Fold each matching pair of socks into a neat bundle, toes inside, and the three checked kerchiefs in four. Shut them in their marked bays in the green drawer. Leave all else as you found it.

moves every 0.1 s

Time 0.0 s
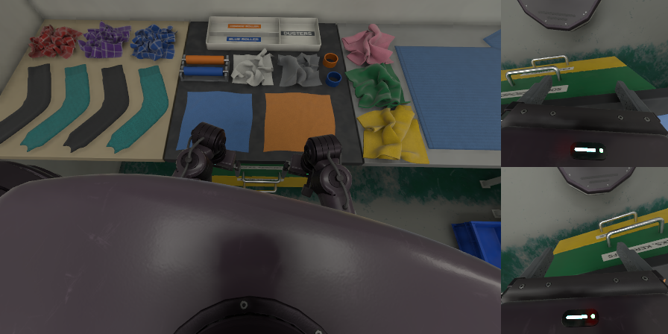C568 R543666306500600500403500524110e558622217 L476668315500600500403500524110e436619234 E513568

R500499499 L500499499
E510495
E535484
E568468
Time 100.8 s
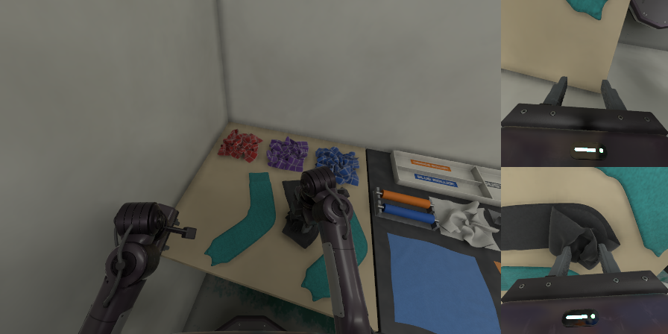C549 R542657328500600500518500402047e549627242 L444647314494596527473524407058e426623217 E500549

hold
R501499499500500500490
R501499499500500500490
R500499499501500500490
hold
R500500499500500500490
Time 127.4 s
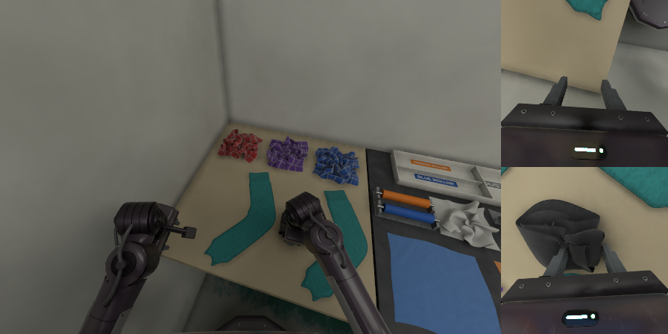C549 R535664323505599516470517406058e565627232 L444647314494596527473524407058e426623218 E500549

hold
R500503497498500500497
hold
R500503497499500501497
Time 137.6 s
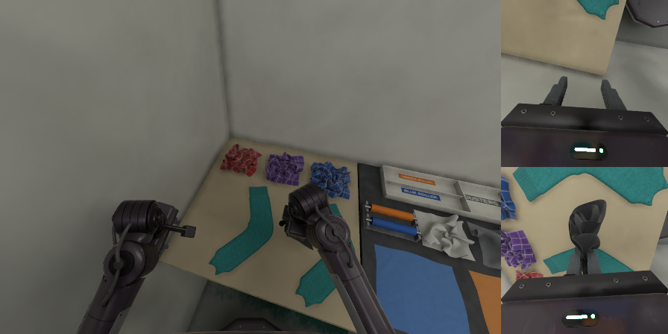C549 R536653323506598520471521407008e566629233 L444645314494596527473524407058e426624218 E500549

R500481499e500480500 L500481499e501480501
R501482499e501480500 L500482499e501480500
R501486499e502481499 L500486499e502481499
Re501489500 Le502489499
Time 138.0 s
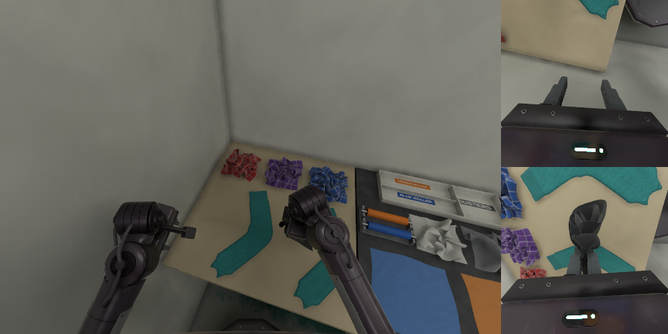C549 R536655323506598520471521407008e566628233 L444647314494596527473524407058e426624217 E500549

hold
hold
hold
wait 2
L501499499 B500499498
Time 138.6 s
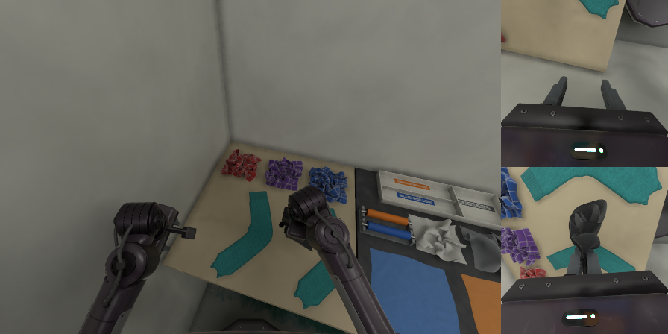C549 R536655323507598520471521407008e566627233 L444647314494596527473524407058e426623217 E500549

B502494486
B505486468
B507479452
B508475445
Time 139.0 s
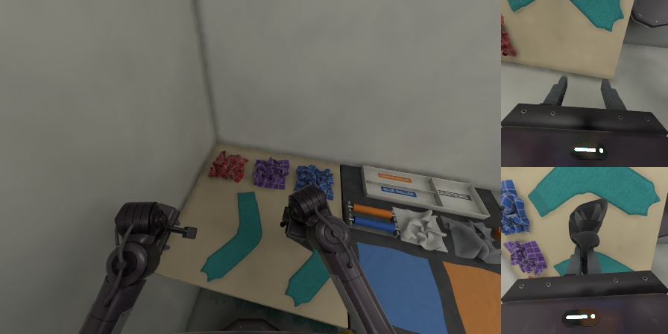C549 R537655324507598520471521407008e568627233 L445648315494596527473524407058e428623218 E500549

B508476447
B507481458
B504490476
hold
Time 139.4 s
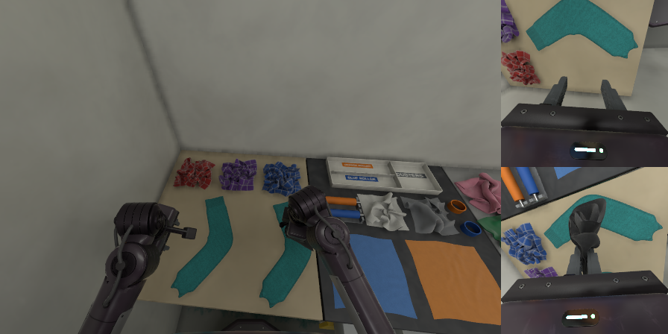C549 R535655323506598520471521407008e564627231 L443647314493596527473524407058e423623216 E500549

hold
hold
hold
R503500501500501501500
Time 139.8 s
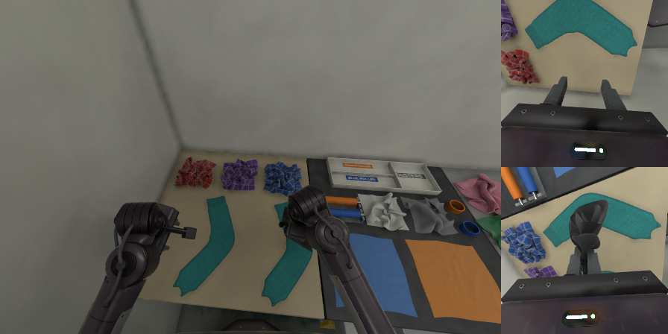C549 R536655323507598520471521407008e567627233 L444647315494596527473524407058e427623218 E500549

hold
hold
R500499498
hold
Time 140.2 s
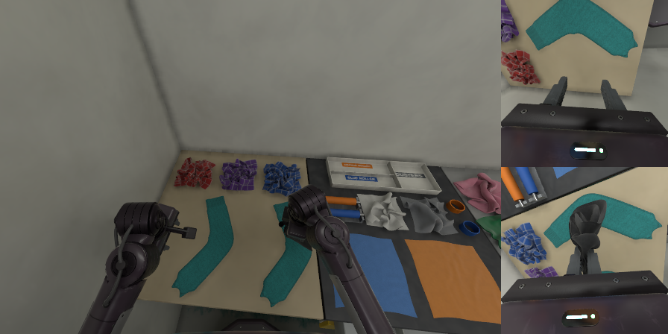C549 R536655323506598520470521407008e566627232 L444647314494596527473524407058e426623217 E500549

hold
hold
hold
hold
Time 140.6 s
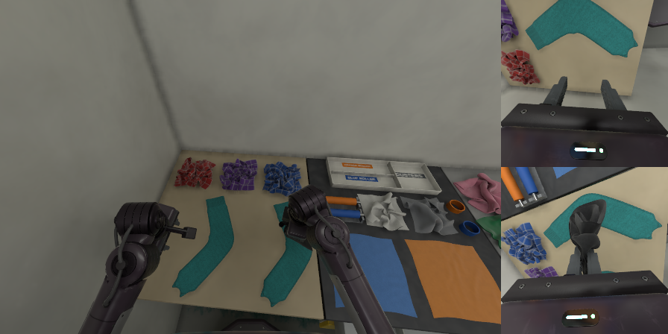C549 R536655323506598520470521407008e566627232 L444647314494596527473524407058e426623217 E500549

hold
R508502489502507500505
R517506480504514500500
R521507476505516500500
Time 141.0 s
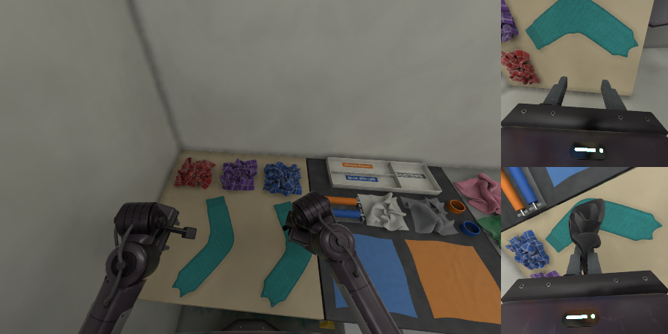C549 R540656319509597522461524411008e572626227 L444647314494596527473524407058e426623217 E500549

R520507476505516499500
R520507476505517499500
R520507477505517500500
R519507477504516500500
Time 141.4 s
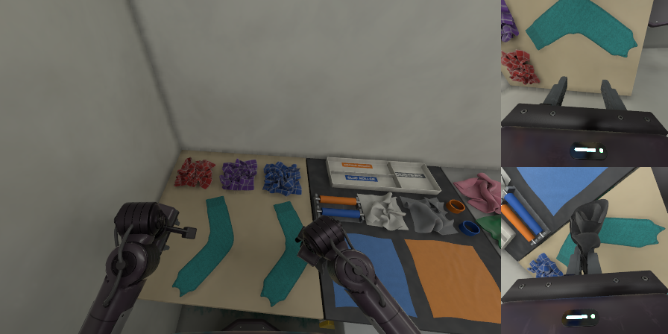C549 R548659309515595527440530426008e588619219 L444647314494596527473524407058e426623217 E500549

R520507477504516499500
R520506477505516499500
R520506476505516499500
R520507476505516500500
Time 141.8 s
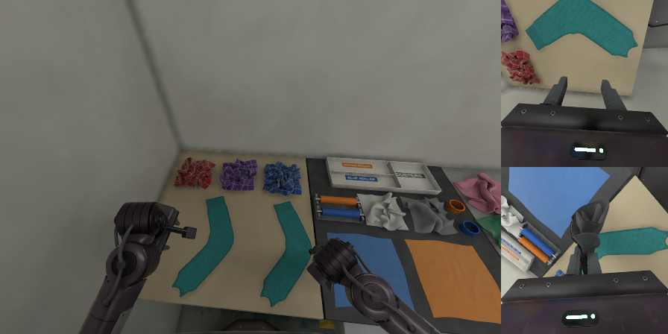C549 R557662299523593529425536444008e606607218 L444647315494596527473524407058e426623218 E500549

R520507477505516500500
R519507476505517499500
R518506477504517499500
R516505480503516499500
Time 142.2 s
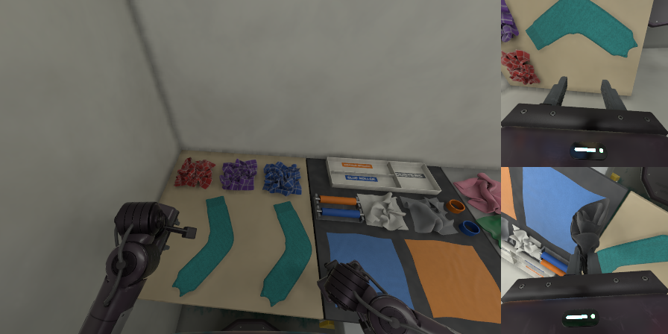C549 R565666290531591529414540467008e620592224 L444647315494596527473524407058e426623218 E500549

R513504482502516500500
R513503484502516499500
R511503484502516499500
R512503485502515499500
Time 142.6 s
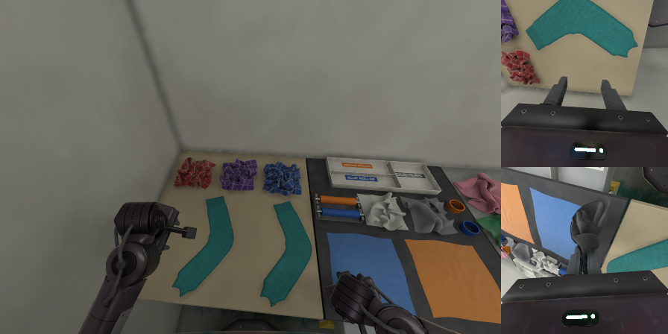C549 R571667283538589523409541490008e623587227 L444647315494596527473524407058e426623218 E500549

R512503485502515499500
R512503484502516499500
R512503485502516499500
R511503484502516499500
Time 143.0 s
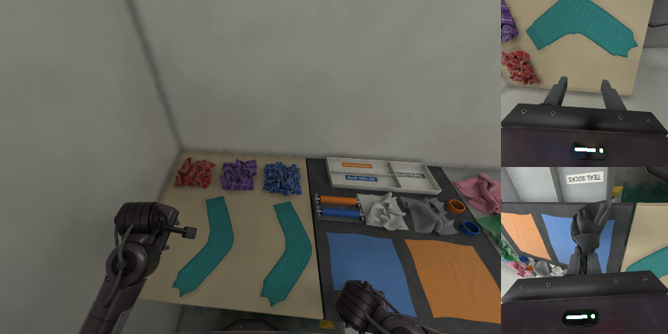C549 R577669276544589516410542513008e624586226 L444647315494596527473524407058e426623218 E500549

R512503484502515499500
R512503484502515499500
R511503484502516499500
R511503484502516499500
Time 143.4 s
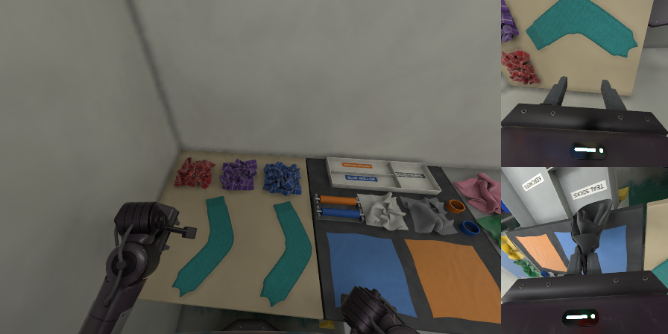C549 R582671269548588508416542535008e624585223 L444647315494596527473524407058e426623218 E500549

R512503484502515499500
R512503484502515499500
R511503485502515499500
R511503485501516499500
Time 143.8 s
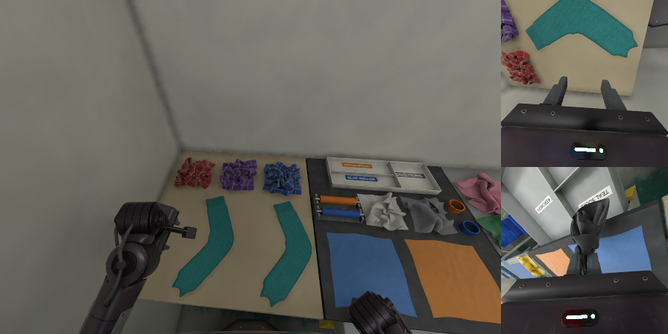C549 R587672263549587499427542554008e623585219 L444647315494596527473524407058e426623218 E500549

R511503484501516499500
R511504484502515499500
R511503485503515499500
R511503485502516499500
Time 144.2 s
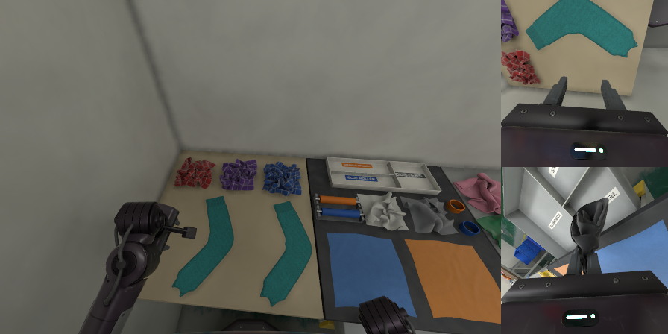C549 R592674256548587490442541571008e619586211 L444647315494596527473524407058e426623218 E500549

R510503484502516499500
R510503484502515498500
R510504484501515499500
R509507480499515500500
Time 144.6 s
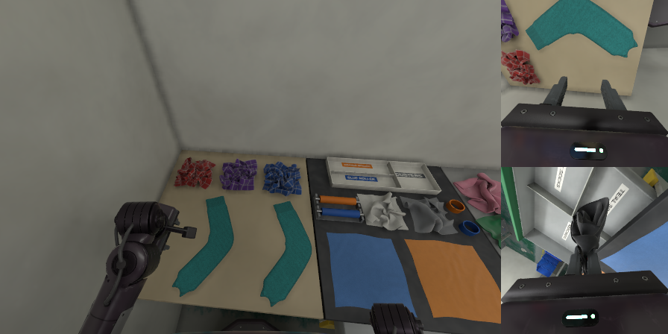C549 R597676250546587480461539583008e613589201 L444647315494596527473524407058e426623218 E500549

R507510475496514501500
R507512474495513502500
R506512474495513502500
R506512473495514502500
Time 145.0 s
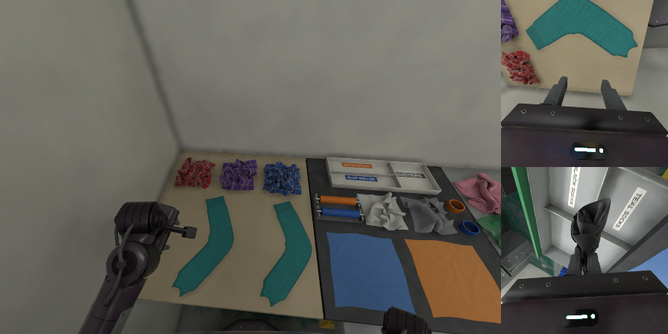C549 R600681239537586466478544587008e598595189 L444647315494596527473524407058e426623218 E500549

R506512474495514502500
R506512474495514502500
R506511475495514502500
R506511475495513503500
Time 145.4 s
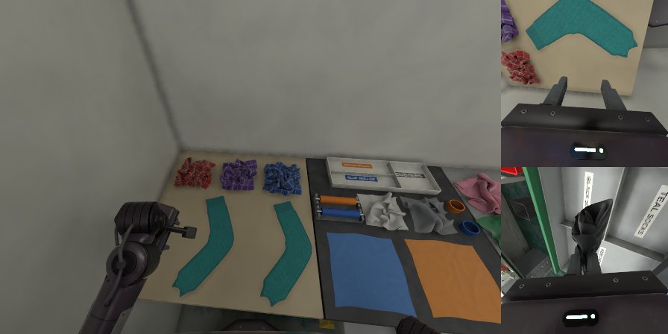C549 R603687228525584452495550586008e582601184 L444647315494596527473524407058e426623218 E500549

R506512475495513502500
R505512475495514502500
R505511477496513502500
R503506486498508501500
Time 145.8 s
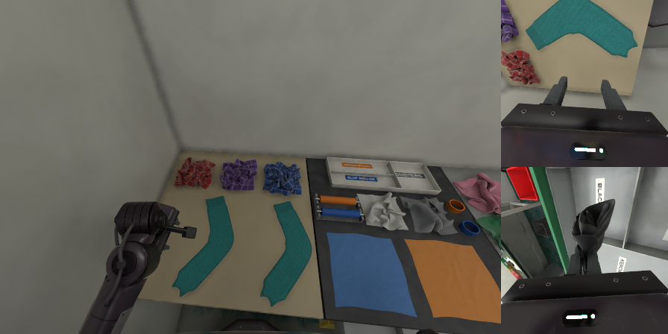C549 R606692217511581443510556582008e570606185 L444647315494596527473524407058e426623218 E500549

hold
hold
hold
R499500499
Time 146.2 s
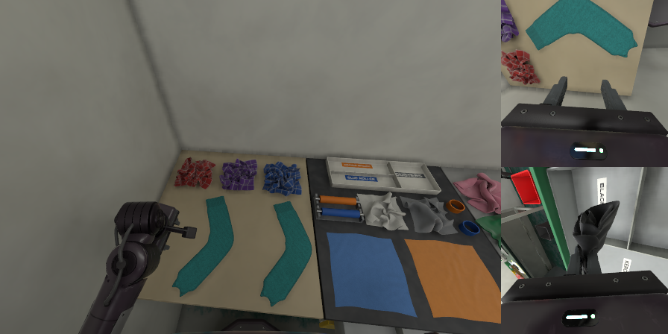C549 R606692216510581442512557581008e569607185 L444647315494596527473524407058e426623218 E500549

hold
hold
hold
hold
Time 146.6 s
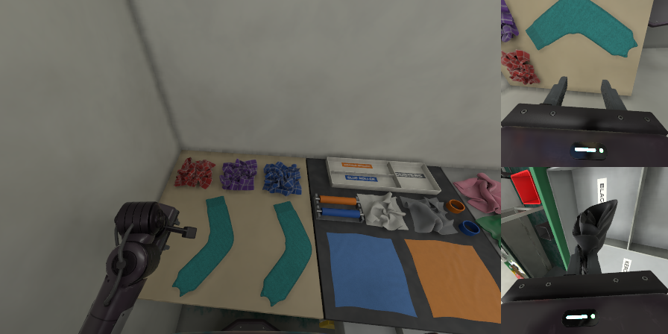C549 R606692216510581442512557581008e569607185 L444647315494596527473524407058e426623218 E500549

hold
hold
hold
hold
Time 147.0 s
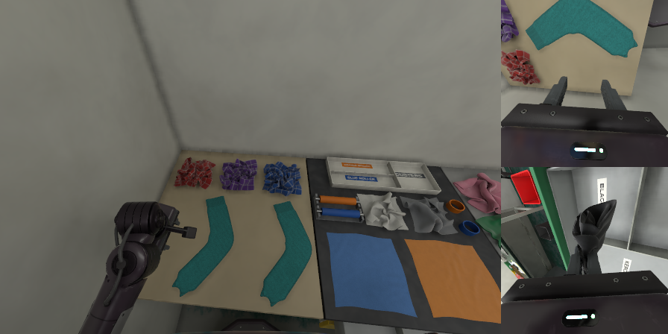C549 R606692216510581442512557581008e569607185 L444647315494596527473524407058e426623218 E500549

hold
hold
hold
hold
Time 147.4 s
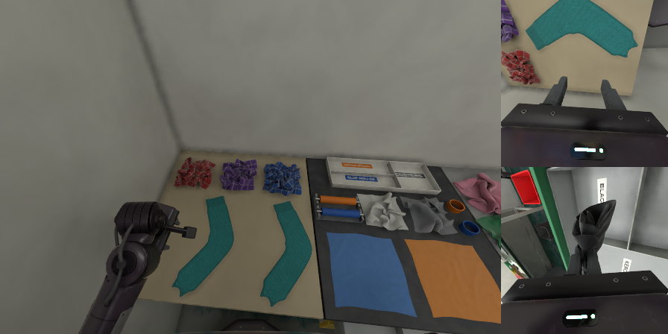C549 R606692216510581442512557581008e569607185 L444647315494596527473524407058e426623218 E500549

hold
hold
R499509488498502506500
R497518475497504512500
